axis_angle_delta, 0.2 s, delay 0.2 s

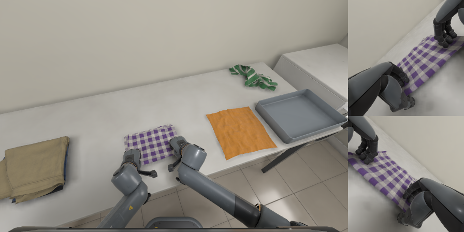R 445 -10 818, 7 3 -100, 92 39 7, 38, tips 17 19 123, 26 74 125, 6 74 125, -15 74 121. L 389 167 819, 8 4 -100, -97 -22 -8, 38, tips 17 -19 124, 26 -74 125, 6 -74 124, -15 -75 121. Base. Head 0 52. Camera 124 0 1504, 62 0 -78, 0 -100 0

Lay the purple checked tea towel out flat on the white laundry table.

right position: 0.0 0.0 -0.4; rotation: 0.29 -0.44 -0.85 0.1; gripper: 1.8; thumb: 0.1 1.6 -0.3; index: -0.1 -0.9 -0.1; middle: 0.0 -0.6 -0.1; ring: 0.1 -0.6 0.0
left position: -0.1 0.0 -0.4; rotation: -0.55 0.70 0.46 0.2; gripper: 1.9; thumb: 0.1 -1.7 -0.3; index: -0.1 0.9 -0.1; middle: 0.0 0.4 -0.1; ring: 0.1 0.6 0.0
base: 0.0 0.0 0.0
head: -0.1 0.0
